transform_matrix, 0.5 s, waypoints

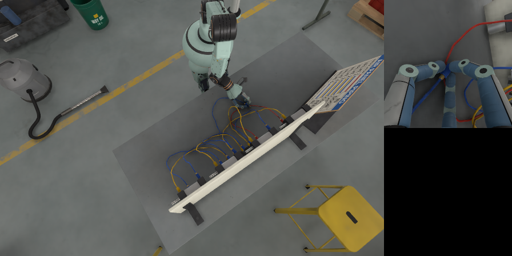R 443 -73 867, 75 32 -58, 61 -69 40, 12, tips 0 -14 145, 10 5 144, -11 12 146. Base. Camera 835 -601 2083, -35 14 -93, 55 83 -8
matrix: 0.272 0.607 0.747 0.443 0.651 -0.687 0.321 -0.073 0.708 0.399 -0.582 0.867; gripper: 0.012; thumb: 0.000 -0.014 0.145; index: 0.010 0.005 0.144; middle: -0.011 0.012 0.146
base: 0.000 0.000 0.000

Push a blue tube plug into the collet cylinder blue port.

matrix: 0.273 0.608 0.745 0.444 0.651 -0.688 0.322 -0.073 0.708 0.397 -0.584 0.865; gripper: 0.013; thumb: 0.000 -0.015 0.145; middle: -0.013 0.011 0.146
